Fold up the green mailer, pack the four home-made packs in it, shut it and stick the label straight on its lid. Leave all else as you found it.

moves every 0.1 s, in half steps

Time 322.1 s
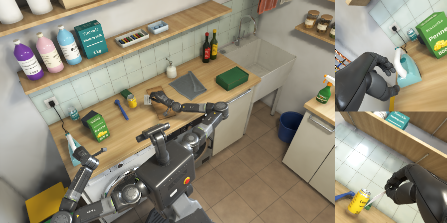C546 R450802581430550551460413529000t515545623i524553624m506552624r490543556l478542551e569790529 L352802461471591530563542435030t515476624i524431625m506431625r490460566l479461560e361782355

B484446500
B483442500
B482438500
B481438500
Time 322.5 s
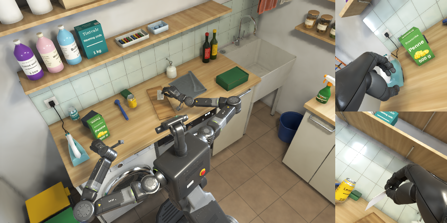C546 R474802593429550551460413529000t515545623i524553624m506552624r490543556l478542551e592790541 L376802473471591530563542435030t515476624i524431625m506431625r490460566l479461560e384782367

B481438501
R502498501 B483441501
B484445500
B486451500
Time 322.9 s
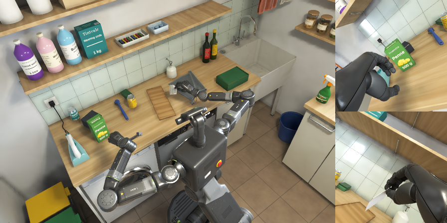C546 R495802605429549551460413529000t515545623i524553624m506552624r490543556l478542551e616790553 L398802484471591530563542435030t515476624i524431625m506431625r490460566l479461560e408782379

B488459500
B490467500
B493477500
B496487500
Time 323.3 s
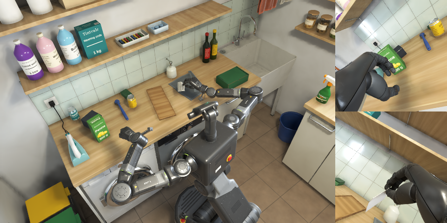C546 R512802613429549551460413529000t515545623i524553624m506552624r490543556l478542551e629790561 L414802493471591530563542435030t515476624i524431625m506431625r490460566l479461560e422782386

B498494499
Rt501509497i498494498 B499492496
B498483491
B496473486
